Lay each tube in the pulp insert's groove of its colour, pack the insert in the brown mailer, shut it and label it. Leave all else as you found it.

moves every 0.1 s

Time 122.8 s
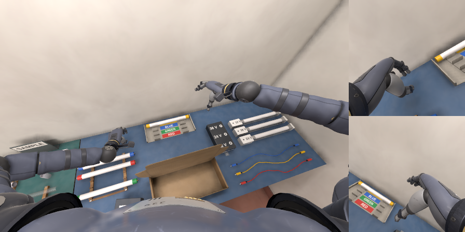C556 R537620356471595513461476589096t515488623i521606624m504606625r487607622l472604602e624567281 L427681334504595530526528407035t515478624i524428625m506429625r490460566l479461559e376589264 E500556

L457500469496500498500
L459500466495500498500
L463500462493500498500
L470502459492500497500
L479506457490500496500
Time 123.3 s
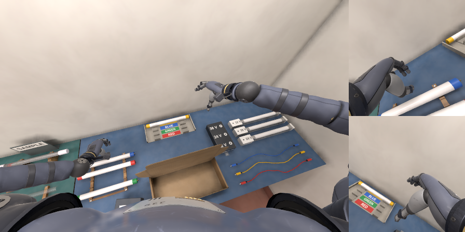C556 R537620356471595513461476589096t515488623i521606624m504606625r487607622l472604602e624568281 L404681313509598518527516405035t515478624i524428625m506429625r490460566l479461559e367576251 E500556

L487512465492500497500
L494519481495500499500
L498519494
L500510500
hold
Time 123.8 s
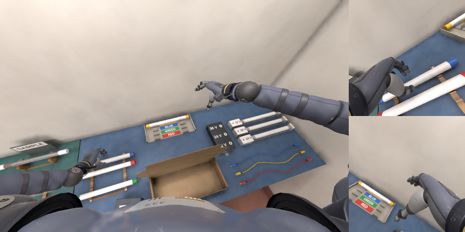C556 R537620356471595513461476589096t515488623i521606624m504606625r487607622l472604602e624567281 L401689303511599510527507404035t515478624i524428625m506429625r490460566l479461559e366576249 E500556

hold
hold
L500507500
L500515500e504510507
L500518500
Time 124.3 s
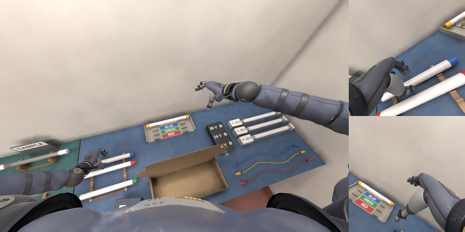C556 R537620356471595513461476589096t515488623i521606624m504606625r487607622l472604602e624567281 L401692303511599510527507404035t515478624i524428625m506429625r490460566l479461559e367578250 E500556

L499516501t500495500i500504500m501504500
L500514500t500494500i500505500m501505500
L500512499i500505500m500505500
L501507499t500495500i500505500m500505500
Lt501498499i500501499m500501499
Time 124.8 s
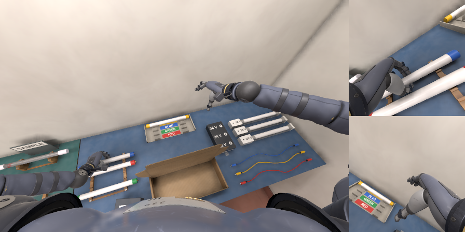C556 R537620356471595513461476589096t515488623i521606624m504606625r487607622l472604602e624567281 L401698303511599510527507404025t515473625i524433626m506434626r490460566l479461559e369583252 E500556

Lt501493498i500503499m500503499r500500498l500500499
Lt501488497i499505499m499505498r500500497l501500497
Lt501487497i499505499
Li499506499m500506498r500500497
Lt501488497i499507498m500507498r500500497l500500498
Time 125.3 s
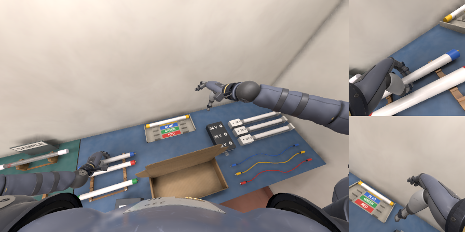C556 R537620356471595513461476589096t515488623i521606624m504606625r487607622l472604602e624567281 L401698303511599510527507404023t515472624i523434625m506434625r490460563l479461556e370583252 E500556

Ll500500498
L500498500r500500497l500499498
L500487500
L500474502r500499497l500499498
L502464508501500500500
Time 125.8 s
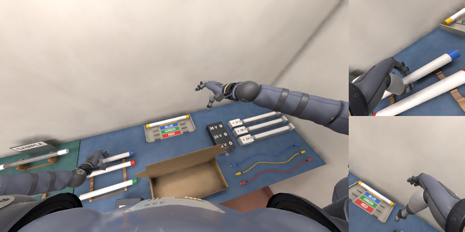C556 R537620356471595513461476589096t515488623i521606624m504606625r487607622l472604602e624567281 L401693303511599510527507404023t515472624i523434625m506435625r490460559l479459554e368579250 E500556

L506461517503500500500
L513472531505500501500r499499498l500499498
L521487542506500502500e506509518
L531496544507500502500
L538499540506500502500t500487497i500506499r500498499
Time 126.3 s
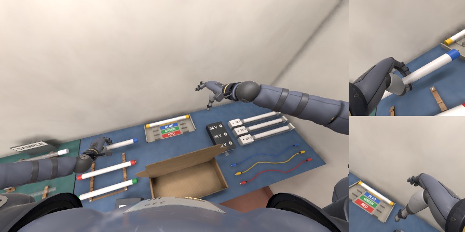C556 R537620356472595513461476589096t515488623i521606624m504606625r487607622l472604602e624567281 L410681320509598519527516405023t515472624i523434625m506435625r490458556l478458551e369579256 E500556

L545501533505500501500
L548500529505500501500
L549500527505500501500e525526528
L549501526504500501500e528525529
L549501526504500501500e531525528
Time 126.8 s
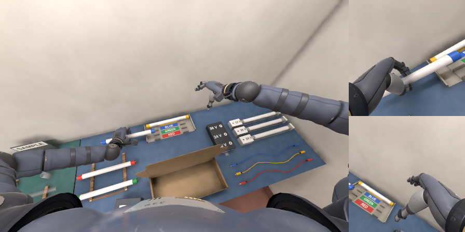C556 R537620356471595513461476589096t515488623i521606624m504606625r487607622l472604602e624567281 L434682337507596528526525407023t514472624i524435626m506435625r490457556l478458551e381593270 E500556

L549501526504500502500e533525526
L549501527504500502500e536523525
L549501526504500501500e539521524
L550501525504500501500e541519522
L550501526504500501500e544517521
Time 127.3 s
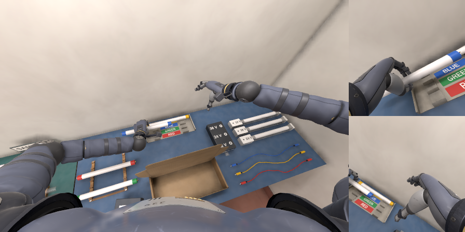C556 R537620356471595513461476589096t515488623i521606624m504606625r487607622l472604602e624567281 L461682351505594534526532409023t514472624i524435626m506435625r490457556l478458551e401605283 E500556

L549501526504500501500e546515519
L549501526504500501500e548512517
L548506523504500501500e551512514
L544511520503500501500t502487496e552511510
L531518511502500501500e542510503
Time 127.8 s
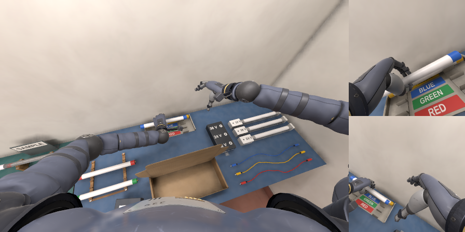C556 R537620356471595513462476589096t515488623i521606624m504606625r487607622l472604602e624567281 L486685364503592540525538411023t514472624i524435626m506435625r490457556l478458551e427612291 E500556

L516521503501500500500e529508498
L505515498
hold
hold
L499500500
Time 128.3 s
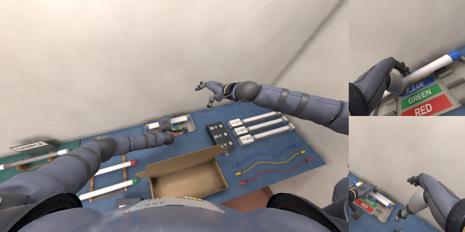C556 R537620356471595513461476589096t515488623i521606624m504606625r487607622l472604602e624567281 L491691365503591541525539411023t515472624i524435626m506435625r490457556l478458551e436614290 E500556

hold
L500501500
L500506499
L501511499500500501500
L501513498
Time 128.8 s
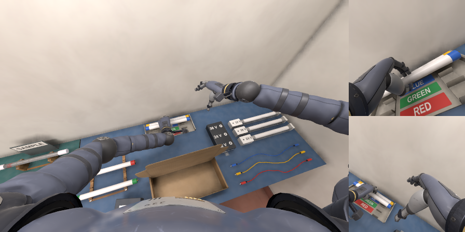C556 R537620356471595513461476589096t515488623i521606624m504606625r487607622l472604602e624567281 L491694365502591541525539411023t515472624i524435626m506435625r490457556l478458551e437615289 E500556

L502511498
L502508499
L504504500t501491498i499505498m500505498
L503501500t500497499i500502499m500502499
Lt500501500i500499500m500499500
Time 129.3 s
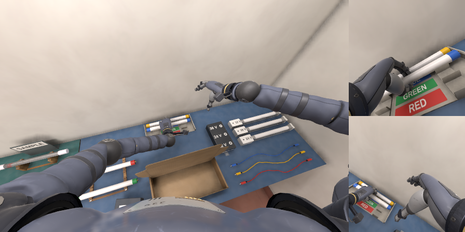C556 R537620356471595513461476589096t515488623i521606624m504606625r487607622l472604602e624567281 L492697364502591541525540412023t515472624i524434625m506434625r490457556l478458551e441616288 E500556

Lt500502500i500498500m500498500
Lt500503500i500497500m500496500
Lt500503500i500497500
Lt500502500m500497501
Lm500497501
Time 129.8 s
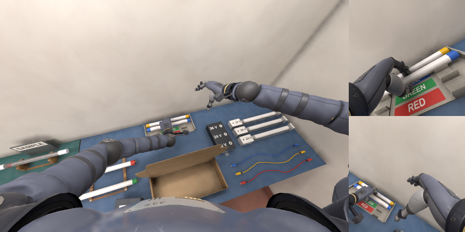C556 R537620356471595513461476589096t515488623i521606624m504606625r487607622l472604602e624567281 L492697364502591541525539411030t514476624i524430625m506431625r490457556l478458551e441616288 E500556

hold
hold
hold
L499489499m500497501
L498477497t500502500i500498500m500495501r500501502l500501501
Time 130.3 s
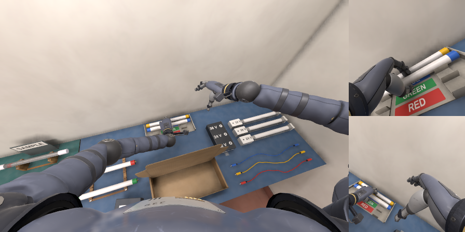C556 R536620356471595513462476589096t515488623i521606624m504606625r487607622l472604602e624567281 L492696364502591541525539411032t514476624i524430625m506429626r490457556l478458551e440616288 E500556

L494466497m500498500r500502504l500502504e472489508
L488462496m500500499r500503505l501503504e467487508
L473471489t501501500r500501506l501501505e458489501
L458486480499500500500e451491491
L450496475r500500504l500500503e449491485
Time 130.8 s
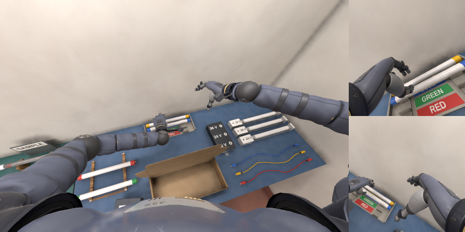C556 R536620356471595513462476589096t515488623i521606624m504606625r487607622l472604602e624567281 L481681359502591541525539411035t515478624i524428625m506428625r490459563l479461557e419611289 E500556

L449500474e452491481
L450501474r500500502l500500502e455489479
L450500475e457486478
L450500475499500500500r500500501e459484477
L450501474e462482476
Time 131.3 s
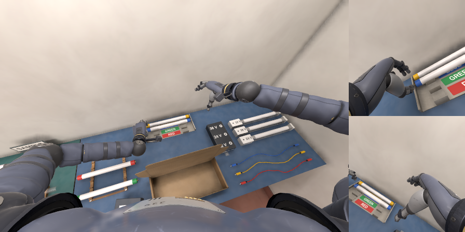C556 R537620356471595513461476589096t515488623i521606624m504606625r487607622l472604602e624567281 L454681345502592540525538411035t515478624i524428625m506428625r490459565l478461559e395604278 E500556

L450501475e465481476
L450501475500500499500e467479475
L450500474e469478474
L451500474e472477474
L453501470499500500500e476478474
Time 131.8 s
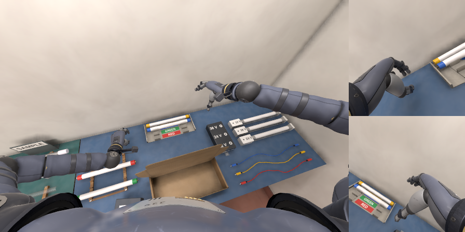C556 R537620356471595513461476589096t515488623i521606624m504606625r487607622l472604602e624567281 L428681332503592540525538411035t515478624i524428625m506428625r490460566l478461559e378593265 E500556

L457500466e479478474
L463500460e482479475
L470500455499500499500
L479500450
L489501446
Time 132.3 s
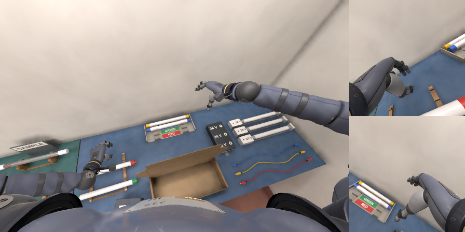C556 R537620356471595513461476589096t515488623i521606624m504606625r487607622l472604602e624567281 L410681310504592538525536410035t515478624i524428626m506428625r490460566l478461559e369582252 E500556

L497500445
L502500445499500500500
L504501444e499501490
L505501445
L506504446499500499500
